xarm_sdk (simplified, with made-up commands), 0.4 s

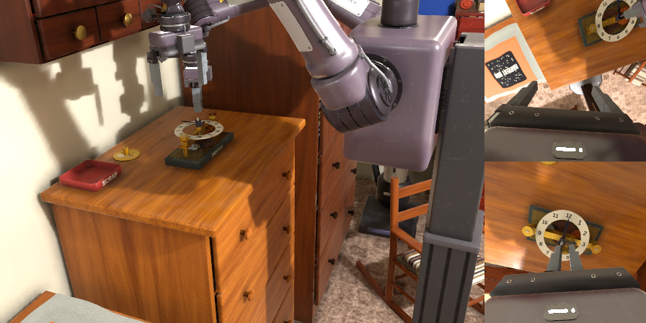R 591 -45 137, 0 0 -100, 42 -91 -1, 15. L 483 174 274, -1 0 -100, -36 -93 0, 109. Base. Camera -125 1020 574, 43 -79 -43, -89 -46 -4
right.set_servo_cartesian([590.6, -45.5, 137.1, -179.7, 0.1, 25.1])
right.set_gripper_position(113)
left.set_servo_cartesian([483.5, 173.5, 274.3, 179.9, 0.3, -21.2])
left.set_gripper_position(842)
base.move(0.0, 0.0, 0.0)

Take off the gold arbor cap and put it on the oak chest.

right.set_servo_cartesian([603.7, -118.2, 126.9, -179.6, 0.1, 25.1])
right.set_gripper_position(3)
left.set_servo_cartesian([514.4, 109.7, 237.2, 180.1, 0.0, -66.1])
left.set_gripper_position(367)
base.move(0.0, 0.1, 0.0)
